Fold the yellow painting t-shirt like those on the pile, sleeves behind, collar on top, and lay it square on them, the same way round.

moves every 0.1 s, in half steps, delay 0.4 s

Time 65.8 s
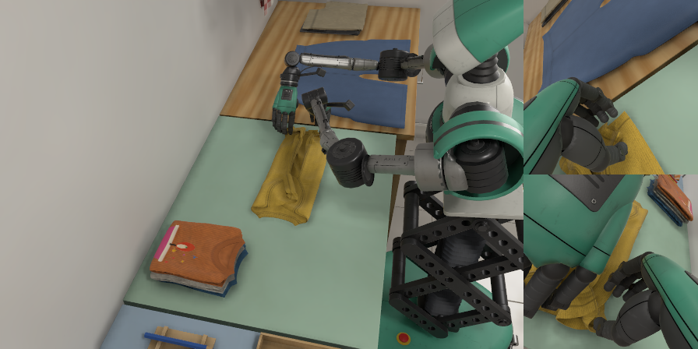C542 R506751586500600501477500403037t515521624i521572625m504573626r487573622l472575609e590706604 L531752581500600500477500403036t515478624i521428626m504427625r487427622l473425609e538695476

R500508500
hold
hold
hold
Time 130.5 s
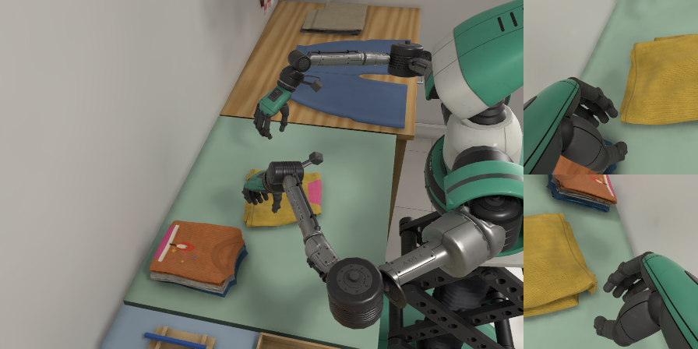C542 R491725547500600500422500438034t515522624i521571625m504572625r488572621l472574609e589689581 L486726476500600500553500415034t515478624i521429625m504428625r487428622l473426609e526677376

R465530478500472502500 L480532526500526502500
R466532482500472500500 L480532524500524502500
R468534484502470500500 L482534522500524500500
R471534485502470500500 L482536522500524500500
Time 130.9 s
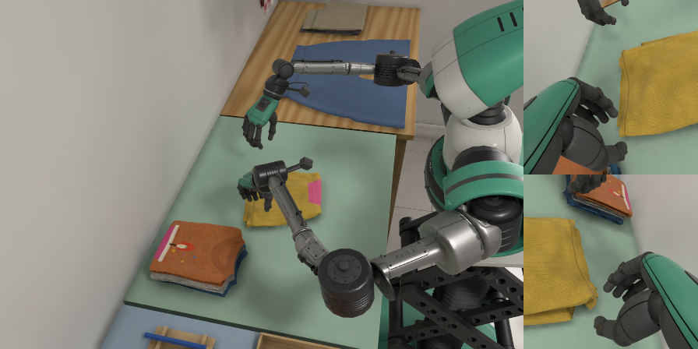C542 R483730542500600500435500424034t515522624i521571625m504572625r488572621l472574609e578693575 L481732482500600499537499407034t515478624i521429625m504428625r487428622l473426609e524680383

R473538487500470500500 L483538519500526500500
R478540490500474500500 L486540515500522500500
R484542493500478502500 L490540510502516500500
R491542496 L493542505500508502500
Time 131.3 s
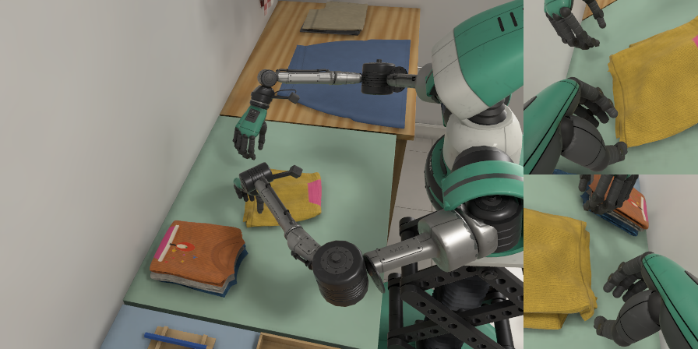C542 R476738538500600500455500411034t515522624i521571625m504572625r488572621l472574609e568695566 L477740487500600499518499402034t515478624i521429625m504428625r487428622l473426609e522685391

R498544498500494500500 L496540503500504502500
R500544500 L500538500e501512508
R500538500 L500532500
R500522500 L500520500
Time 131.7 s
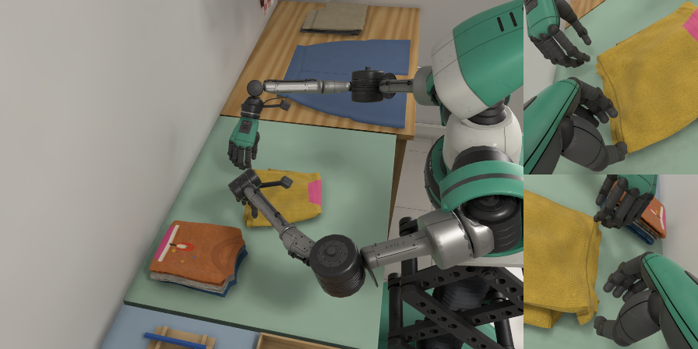C542 R473747537499600500466500406034t515522624i521571625m504572625r488572621l472574609e561696559 L475748489500600499508499400034t515478624i521429625m504428625r487428622l473426609e523689398

R500508500
hold
hold
hold
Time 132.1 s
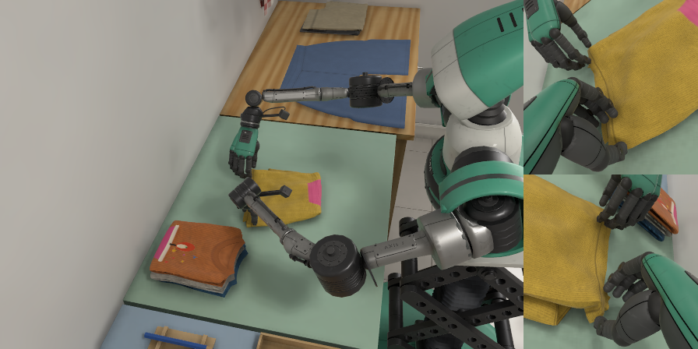C542 R473753537500600500467500406034t515522624i521571625m504572625r488572621l472574609e560698556 L475754490500600500508500400034t515478624i521429625m504428625r487428622l473426609e523692399

R502502500 L500504500
R504508499502500500500 L502510500
R506514499 L502514500
R506518499 L502514500
R506516499 L500512500
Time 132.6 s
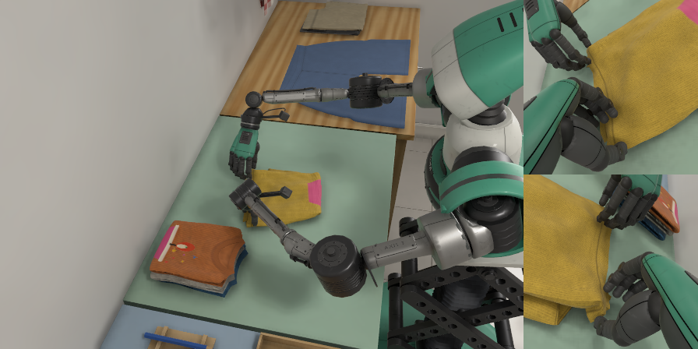C542 R473754537500600500467500406034t515522624i521571625m504572625r488572621l472574609e560698556 L475754489500600500508500400034t515478624i521429625m504428625r487428622l473426609e523692399

R502510498 L500510500
R500506500
R500508500i500501500 Li500499501
L502508498500500498500i500498501m500499501
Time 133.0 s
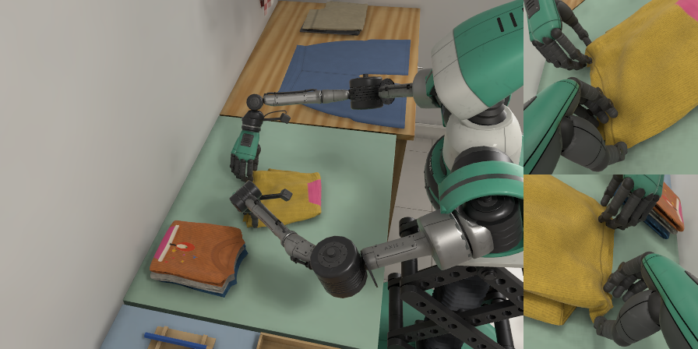C542 R474757536500600500467500406034t515522624i521571625m504572625r488572621l472574609e561699557 L475756490500600500508500400034t515478624i521429625m504429625r487428622l473426609e523693400

hold
Ri500502500
Ri500503501
Li500498500m500499501
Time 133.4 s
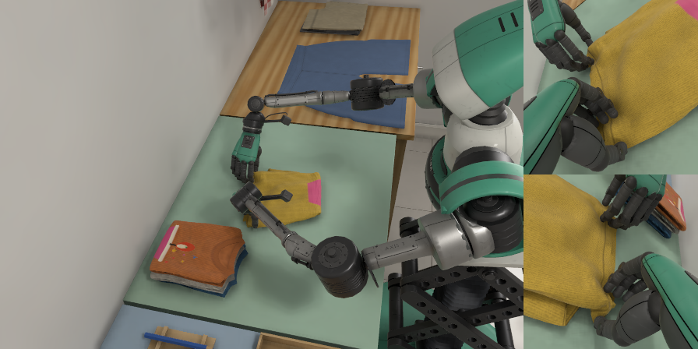C542 R474757536499600500467500406034t515522624i521570625m504572625r488572621l472574609e561700556 L475757490500600501508501400033t515478624i521430625m504429625r487428622l473426609e524693400

hold
Ri500503501 Li500497500
hold
Ri500504501 Lm500498501
hold
R500508500t500504500i500496500m500496500r500496500l500495500 L500506500t500496500i500503500m500504500r500505500l500504500
R500508498i500495500m500495500r500495500 L500508502t500495500i500504500m500505500r500506500l500505500
R497508496t500504500i500495500m500495500r500495500l500495500 L501508504m500505500r500506500l500505500
Rt500503500i500495500m500495500r500495500l500495500 L501508504t500496500i500504500m500505500r500506500l500505500
R500506498t500503500i500495500m500495500r500495500l500495500 L501508504t500496500i500504500m500504500r500506500l500505500
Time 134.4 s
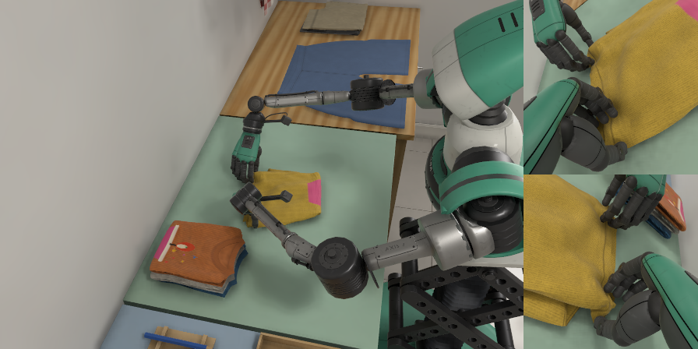C542 R474757536499600500467500406032t515523624i521570625m504571625r488571621l472573609e561700556 L475757490500600501508501400033t515477624i521429625m504430625r487429622l473427609e524694400

R500508498t500503500i500495500m500495500r500495500l500495500 L499508506t500496500m500504500r500506500l500505500
R500508498t499504500i500494500m500495500r500495500l500495500 L499508506t500496500i500503500m500504500r500506500l500505500
R500508500i500494500m500495500r500495500l500495500 L501508504t500496500i500503501m500504501r500506500l500505500
R500508500t500504500i500494500m500495500r500495500l500495500 L501508504t500496500i500502501m500504501r500506499l500505500
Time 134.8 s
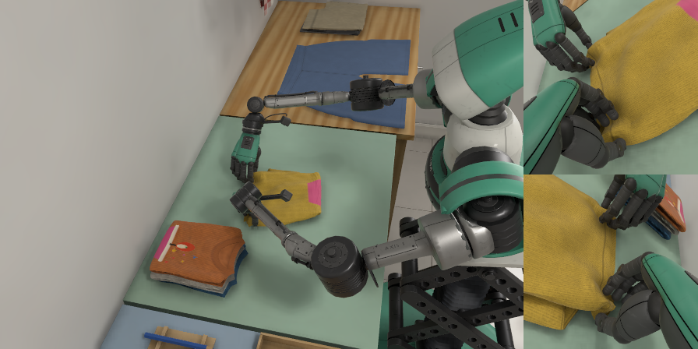C542 R474757535499600500467500406022t516528624i521564626m504564625r488564622l472566609e560700556 L475757491500600501508501400021t515471624i521435625m504436625r487438622l473434609e524694401

R500508498t500504500i500493500m500495500r500495500l500495500 L499508504t500495500i500503501m500504501r500506499l500505500
R500508498t500505500i500493499m500495500r500495500l501495500 L499508504t500495500i500505500m500505500r500506500l500505500
R500508498t500505500i500492499m500494500r500495500l501495500 L499508504t500494500i500505500m500505500r500505500l500505500
Rt500506500i500497499m500494500r500495500l500495500 L501510504t500493500i500505500m500505500r500504500l500505500
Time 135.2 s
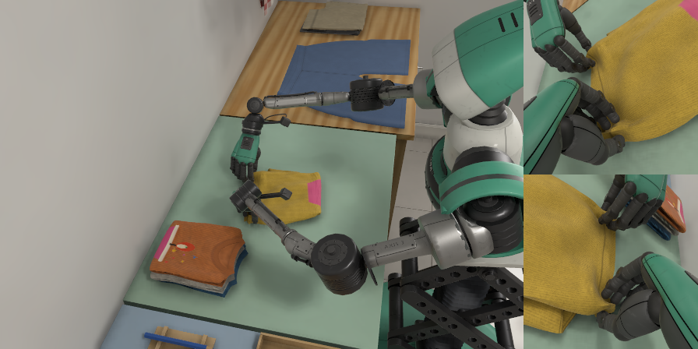C542 R473757534499600500467500406012t515531624i521558626m504558626r488557622l472560609e560700556 L475757492500600501508501400012t515467625i521440625m504441625r487445622l472440609e523694402

R500508500t500507499m500494499r500495500l500495500 Lt500492499i500505500m500505500l500506500
Rm500495499r500496500l500496500 L500508500t500496499i500506500m500506500
Rt501514496i500491497m501496498 Li500507498m500502499
Rt503525491i499486494m501494496 Lt501490498i500504499m500503499
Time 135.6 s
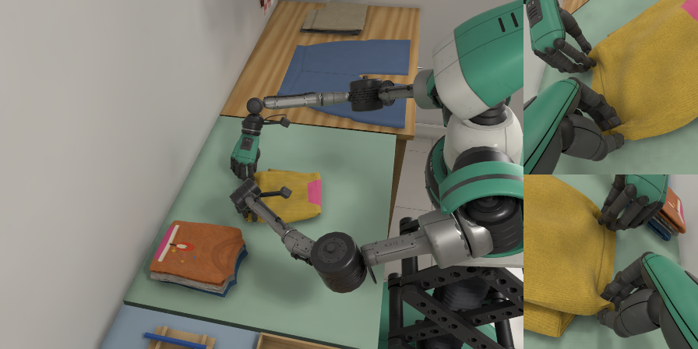C542 R473757534499600500467500406004t515534625i521553626m504552626r488552622l473554609e560700555 L475756493500600501508501400005t515465625i521445626m504446626r487451622l472446609e523694404

Rt504534485i498481492m501491495 Lt502478493i499508497m501505497
Lt503467487i498513494m501508496
Lt504463483i498517492m501510495
Ri498481491
